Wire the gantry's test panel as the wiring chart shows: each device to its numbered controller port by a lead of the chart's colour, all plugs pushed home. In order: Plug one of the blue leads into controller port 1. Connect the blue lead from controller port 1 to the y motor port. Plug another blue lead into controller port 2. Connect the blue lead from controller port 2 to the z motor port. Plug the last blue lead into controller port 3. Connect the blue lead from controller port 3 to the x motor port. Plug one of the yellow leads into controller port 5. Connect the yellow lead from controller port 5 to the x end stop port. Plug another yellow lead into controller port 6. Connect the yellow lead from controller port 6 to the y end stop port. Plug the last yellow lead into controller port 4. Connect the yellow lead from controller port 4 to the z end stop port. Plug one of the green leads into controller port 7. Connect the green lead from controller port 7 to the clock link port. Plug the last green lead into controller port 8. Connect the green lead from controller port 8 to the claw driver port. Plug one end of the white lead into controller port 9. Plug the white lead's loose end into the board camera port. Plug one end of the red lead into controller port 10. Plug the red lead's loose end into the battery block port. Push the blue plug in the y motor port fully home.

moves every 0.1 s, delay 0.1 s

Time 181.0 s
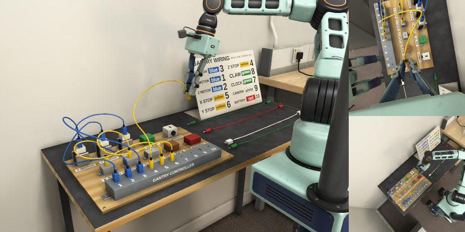C521 R510572491470593480436496577013e617514491

R460522475487503513500
R460531476491502509500
R464539479e478522515
R470545483
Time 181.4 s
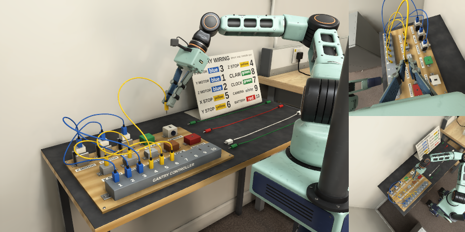C521 R493580481452580463439500580013e614527498

R478547488
R485544492
R492534496
R496524498
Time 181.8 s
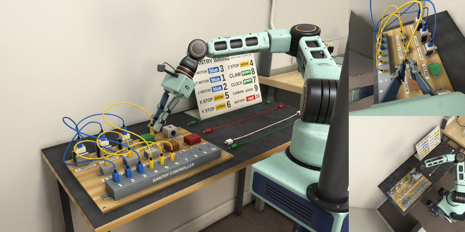C521 R482599475451579462440500580013e605534503

R499513499500500500500
hold
hold
hold
